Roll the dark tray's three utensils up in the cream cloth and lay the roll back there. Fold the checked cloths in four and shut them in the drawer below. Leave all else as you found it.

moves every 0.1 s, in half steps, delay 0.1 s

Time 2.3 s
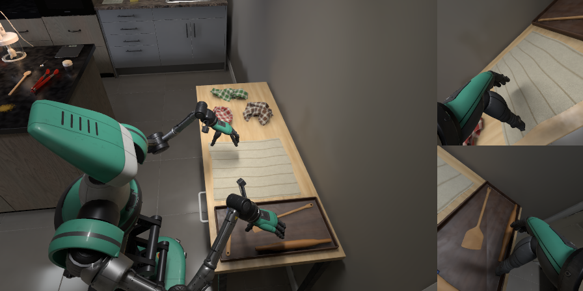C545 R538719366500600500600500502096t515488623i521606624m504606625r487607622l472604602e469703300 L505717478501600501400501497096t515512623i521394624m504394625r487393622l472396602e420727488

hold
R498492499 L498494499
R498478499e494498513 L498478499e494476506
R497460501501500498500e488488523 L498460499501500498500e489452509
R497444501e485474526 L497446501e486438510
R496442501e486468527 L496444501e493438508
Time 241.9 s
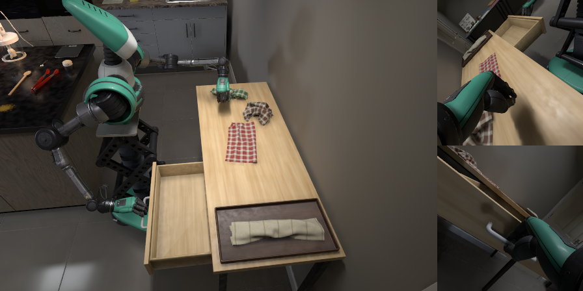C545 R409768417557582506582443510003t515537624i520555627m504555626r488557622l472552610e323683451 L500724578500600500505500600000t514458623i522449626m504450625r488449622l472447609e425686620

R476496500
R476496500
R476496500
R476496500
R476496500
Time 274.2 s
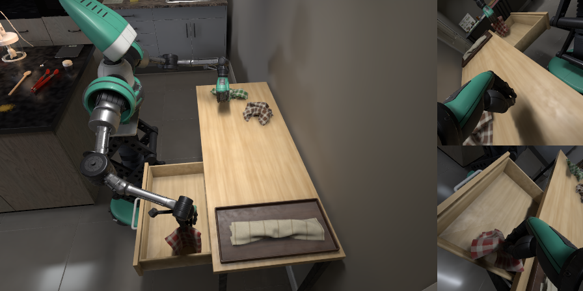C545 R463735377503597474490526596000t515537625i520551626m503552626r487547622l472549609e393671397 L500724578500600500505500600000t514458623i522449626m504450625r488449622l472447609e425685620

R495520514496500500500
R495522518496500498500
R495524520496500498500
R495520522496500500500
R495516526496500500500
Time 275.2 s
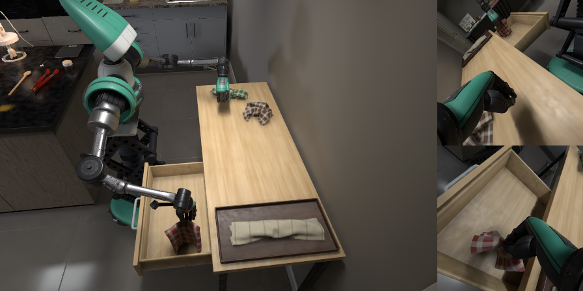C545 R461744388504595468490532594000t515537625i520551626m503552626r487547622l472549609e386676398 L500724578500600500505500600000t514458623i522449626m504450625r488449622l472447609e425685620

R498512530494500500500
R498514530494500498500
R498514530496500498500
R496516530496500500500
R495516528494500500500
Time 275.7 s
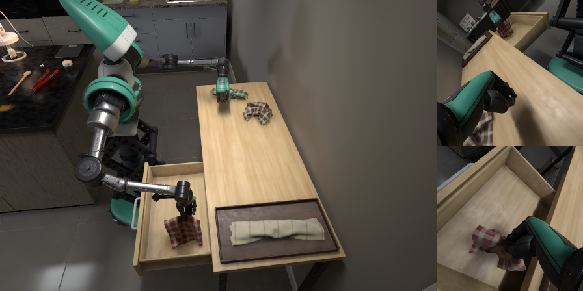C545 R460747396504593464490536593000t515537625i520552626m503552626r487547622l472549609e384677399 L500724578500600500505500600000t514458623i522449626m504450625r488449622l472447609e425685620

R497518526494500498500
R499514520
R499510516498500500500
hold
hold
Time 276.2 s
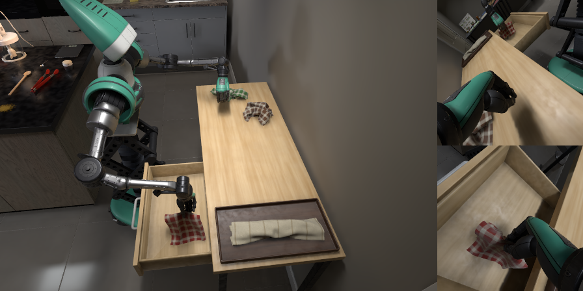C545 R459751401504592460490540591000t515537625i520552626m503552626r487547622l472549609e383678399 L500724578500600500505500600000t514458623i522449626m504450625r488449622l472447609e425685620

hold
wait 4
R498504508498500500500
R497508516496500498500
R497514524494500498500e500494498
R498518530492500498500
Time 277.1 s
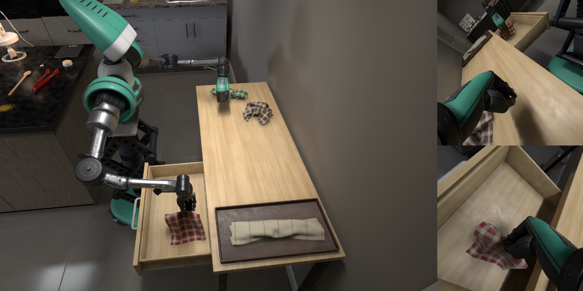C545 R459752403505591459490542590000t515537625i520552626m503552626r487547622l472549609e383678399 L500724578500600500505500600000t514458623i522449626m504450625r488449622l472447609e425685620

R498520532492498500500
R496522532494498500500
R498522532494500498500
R498522532492500498500
R496522530492500498500
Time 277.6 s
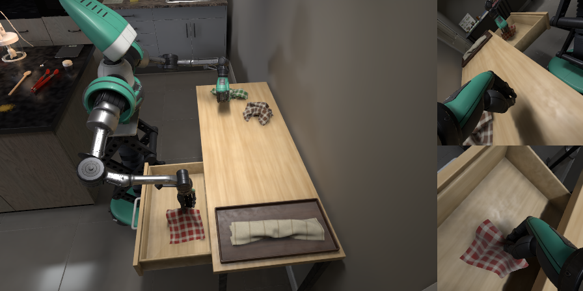C545 R458757411505588453490547587000t515537625i520552626m503552626r487547622l472549609e384677399 L500724578500600500505500600000t514458623i522449626m504450625r488449622l472447609e425685620

R496522530492500498500
R498522530492500498500
R498524530490500499500
R498524530490500499500
R498524530492500498500
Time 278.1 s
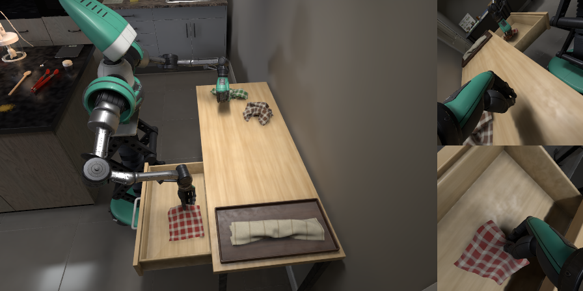C545 R458763418506584447491554584000t515537625i520552626m503552626r487547622l472549609e388678399 L500724578500600500505500600000t514458623i522449626m504450625r488449622l472447609e425685620

R498524530494500498500
R498524530494500500500
R498524530494500500500
R497524528
R497520522498498498500
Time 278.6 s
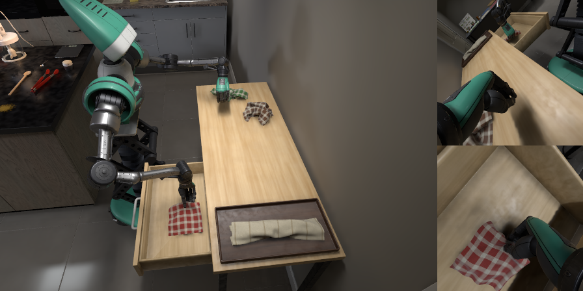C545 R457770426506580440491560579000t515537625i520551626m503552626r487547622l472549609e390685402 L500724578500600500505500600000t514458623i522449626m504450625r488449622l472447609e425685620

R497512514
R498506508498500500500
hold
hold
hold
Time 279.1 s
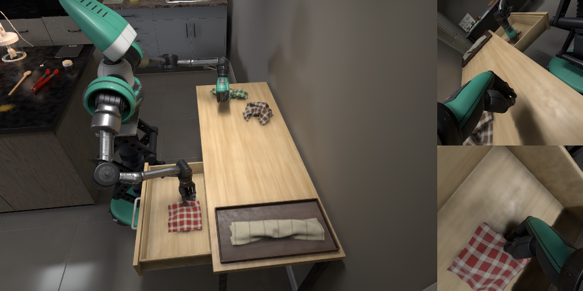C545 R456773429507579439491562578000t515537625i520551626m503552626r487547622l472549609e391689404 L500724578500600500505500600000t514458623i522449626m504450625r488449622l472447609e425685620

hold
hold
hold
R498500498
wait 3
Rt503525489i499486494m502493496r500502500l500502500
Rt501511495i500498498m501503498r499510501l499507501
Rt500494499i501512500m501514501r499515500l499517501
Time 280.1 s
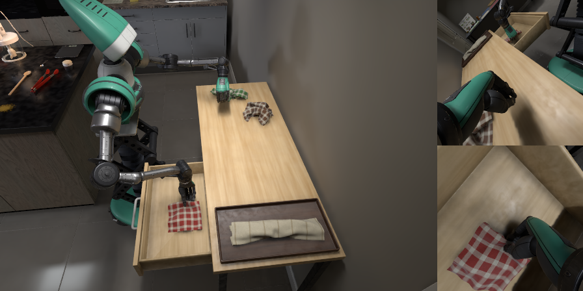C545 R456773429507579439491562578000t515537625i520552626m504552626r487548622l472550609e390688404 L500724578500600500505500600000t514458623i522449626m504450625r488449622l472447609e425685620

Rt500488499i501516499m500511499r500516500l500518500
Rt500485500i501516499m500514499r501509499
Rt500490501i500509500m500507500r501509500l501507499
Rt500497500i500503500m500504500
Rm500502501r500504500
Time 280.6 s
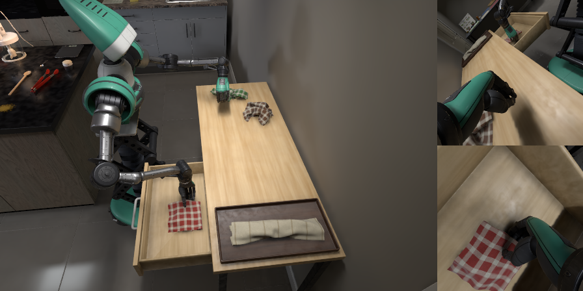C545 R456773429507579439491562578029t515525624i521569625m504567625r487566622l472569609e390688404 L500724578500600500505500600000t514458623i522449626m504450625r488449622l472447609e425685620

Rt500501500i500499500l500501500
hold
Rm500503500
Rm500503501
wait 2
R499498512502500500500
R499496526m500503501
R498492536504500500500
R498484540506500502500m501500500
